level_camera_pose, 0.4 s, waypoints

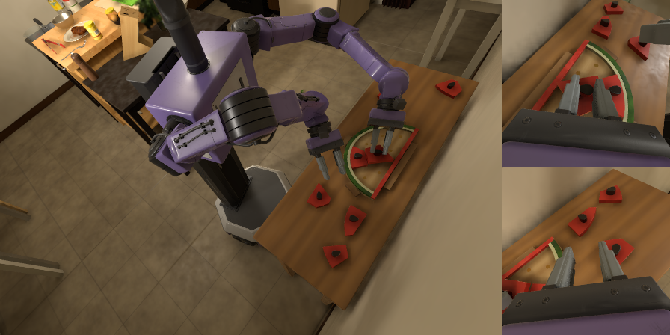R 109 687 362, 22 61 -76, -96 1 -27, 40. L 262 715 443, -28 56 -78, -94 0 33, 25. Base. Camera 773, -18 84 51, 98 21 0
R527672340522561424404501473040 L565679361472556422406500533025 B500500500

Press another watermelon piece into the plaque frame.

R517677334477559423404500528040 L565679361472556422406500533000
